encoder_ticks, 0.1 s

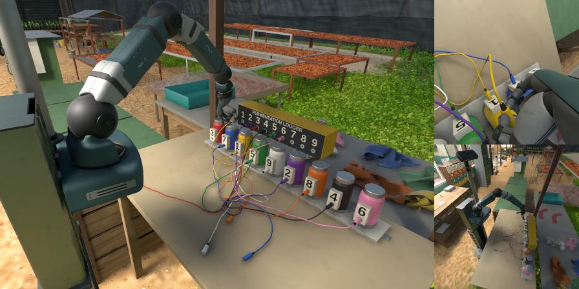R joints -24 46 84 34 -93, 640 220 1084, 48 -44 -76, -20 78 -59, 0, tips 18 34 105, 19 57 107, 6 40 64. Torso joints 820. Base. Camera 5 -672 1540, 46 76 -46, 85 -52 0
1775,2571,3004,2430,989,0,18,34,105,19,57,107,6,40,64,820,0,0,2048

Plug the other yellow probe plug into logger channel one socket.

1780,2605,2962,2436,984,0,19,40,101,21,48,102,6,40,64,820,0,0,2048
